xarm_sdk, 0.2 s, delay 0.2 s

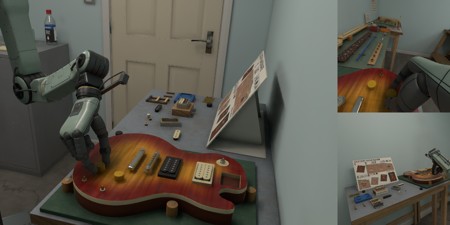R 198 -521 80, 23 -34 -91, -86 -51 -2, 15, tips 19 32 149, 20 78 150, 8 54 76, -14 52 68. Base. Camera 8 -1155 498, 48 79 -39, 86 -50 5
arm.set_servo_cartesian([198.2, -520.8, 80.1, -178.7, -24.3, -60.0])
arm.set_gripper_position(114)
arm.move_thumb(19.3, 31.6, 148.6)
arm.move_index(20.4, 77.7, 150.4)
arm.move_middle(8.4, 54.4, 75.8)
arm.move_ring(-13.7, 51.6, 67.7)
base.move(0.0, 0.0, 0.0)

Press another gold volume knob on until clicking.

arm.set_servo_cartesian([199.1, -520.6, 83.8, -178.7, -23.1, -59.9])
arm.set_gripper_position(112)
arm.move_thumb(19.2, 32.4, 148.6)
arm.move_index(20.4, 80.7, 150.4)
arm.move_middle(8.5, 52.5, 87.0)
arm.move_ring(-13.6, 50.0, 75.1)
base.move(0.1, 0.0, 0.0)
